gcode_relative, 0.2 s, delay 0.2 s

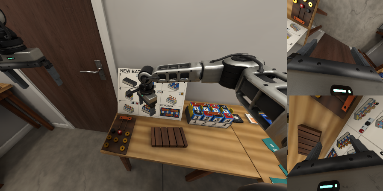R 464 -89 123, -1 -1 -100, 91 41 -1, 90. L 490 320 321, 0 0 -100, 0 100 0, 110. Base. Camera 122 -14 536, 73 -13 -67, -17 -98 0

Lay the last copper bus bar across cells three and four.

T1 G91 G1 X9.7 Y42.7 Z-18.5 A0.1 B-0.3 C15.4 S90.0
